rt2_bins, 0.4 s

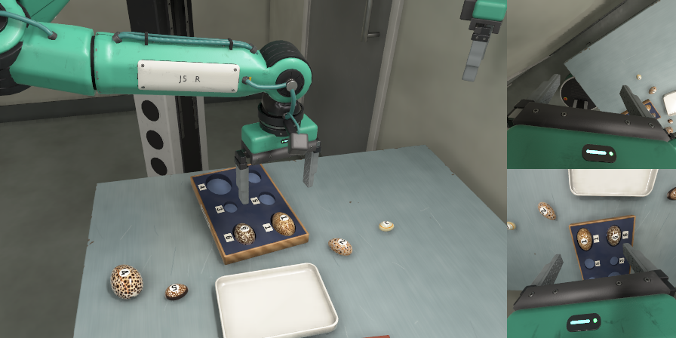R 423 -367 964, -2 1 -100, -61 -79 0, 110. L 651 -14 1108, 0 0 -100, 0 -100 0, 110. Camera 682 -893 1412, -41 71 -58, 87 50 0

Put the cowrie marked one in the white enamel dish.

0 133 138 127 127 126 123 0 128 128 128 128 128 128 0
